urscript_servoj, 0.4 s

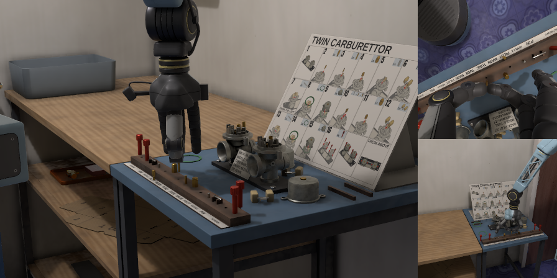R joints -5 36 13 119 -17 26 -18, 602 153 857, 0 0 -100, 65 76 0, 0, tips 0 -12 158, 30 101 174, 0 8 161, -30 100 173. Torso joints 510. Base. Camera -172 -953 1232, 59 77 -24, 79 -62 -3
servoj([-0.0954, 0.6297, 0.2187, 2.0777, -0.2970, 0.4608, -0.3222])
rq_move(255)
set_thumb([0.000, -0.012, 0.158])
set_index([0.030, 0.101, 0.174])
set_middle([0.000, 0.008, 0.161])
set_ring([-0.030, 0.100, 0.173])
set_torso([0.510])
set_base([0.000, 0.000, 0.0000])

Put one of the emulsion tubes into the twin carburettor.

servoj([-0.0087, 0.6405, 0.3171, 1.9172, -0.3266, 0.6299, -0.5146])
set_thumb([0.000, -0.010, 0.156])
set_index([0.030, 0.100, 0.174])
set_middle([0.000, 0.003, 0.158])
set_base([0.000, 0.000, 0.0002])
